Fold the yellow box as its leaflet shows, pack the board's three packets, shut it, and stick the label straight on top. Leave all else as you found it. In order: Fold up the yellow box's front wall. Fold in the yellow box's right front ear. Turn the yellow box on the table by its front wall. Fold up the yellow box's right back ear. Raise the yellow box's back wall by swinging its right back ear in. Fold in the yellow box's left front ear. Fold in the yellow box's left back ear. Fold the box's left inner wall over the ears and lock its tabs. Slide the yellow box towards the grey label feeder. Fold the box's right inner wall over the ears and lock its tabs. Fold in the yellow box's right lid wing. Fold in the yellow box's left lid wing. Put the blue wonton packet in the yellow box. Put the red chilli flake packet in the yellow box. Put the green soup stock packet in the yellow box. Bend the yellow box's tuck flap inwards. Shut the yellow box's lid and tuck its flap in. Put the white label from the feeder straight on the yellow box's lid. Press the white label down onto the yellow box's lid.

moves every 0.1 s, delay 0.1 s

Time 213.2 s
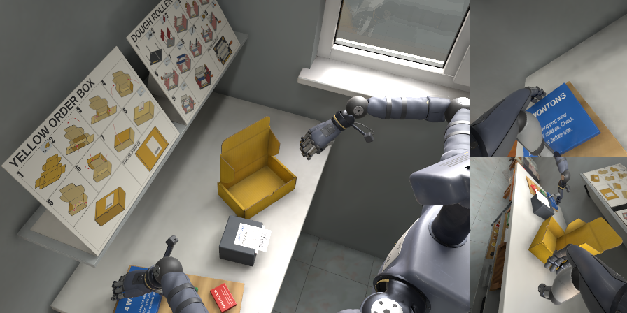C549 R569795505477596515418489444032t515523624i521570625m504570626r487571622l473573609e676742501 L434812387500600500599500484096t515525615i521384618m504384620r488385617l472387595e500745316

Lt500496503i500505503m500505503r500505503l500506505
Lt500496503i500505503m500505503r500505503
Lt500496502i500506503m500505502r500505502
Lt500496502i500506503m500505502r500505501l501506504
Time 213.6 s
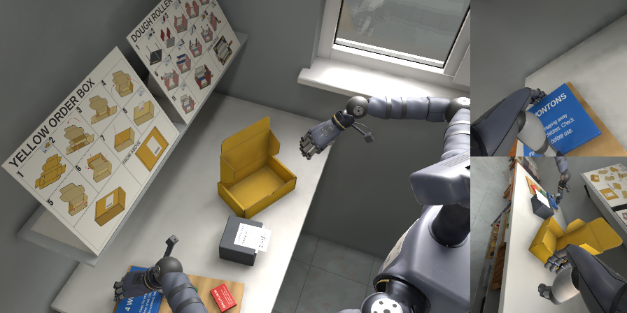C549 R569795505477596515418489444032t515523624i521570625m504570626r487571622l473573609e676742501 L434812387500600500599500484096t515521619i521389622m504391624r488391621l472393600e500745316

Lt500498500i500501500m500505501r500501500
Lt500497501i500502501m500499500r500499500
Lt499493502i500504501m500500499r500503501
Lt499489504i500507502m500502500r500501500
Lt499489503
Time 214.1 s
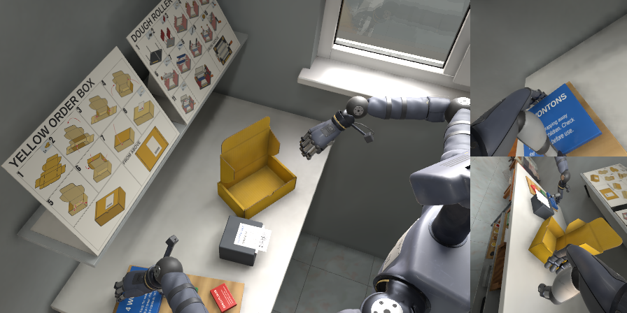C549 R569795505477596515418489444032t515523624i521570625m504570626r487571622l473573609e676742501 L434812387500600500599500484096t516519619i521390622m504392624r488392621l472398604e500745316

Li500507503m500504501
L500498500t499492502
L500493500i500509503m500505501
L499486500
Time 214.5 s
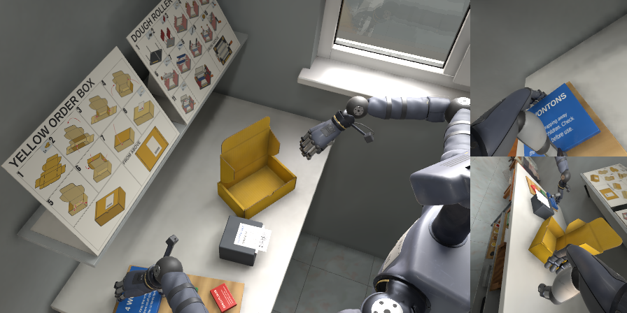C549 R569795505477596515418489444032t515523624i521570625m504570626r487571622l473573609e676742501 L434812387500600500599500484096t516516621i521389622m504391624r488391620l473398604e500745316

L500482500
L501483500
L501491500
hold
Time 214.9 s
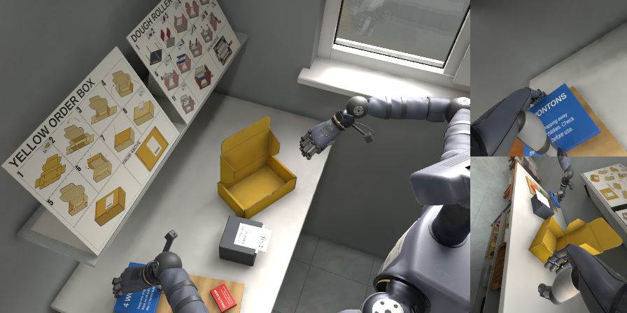C549 R569795505477596515418489444032t515523624i521570625m504570626r487571622l473573609e676742501 L434805387500600500599500484096t516516621i521390622m504391624r488391620l473398604e500743314

hold
L519492493t498494501
L538485487e507489471
L542482492500502500500
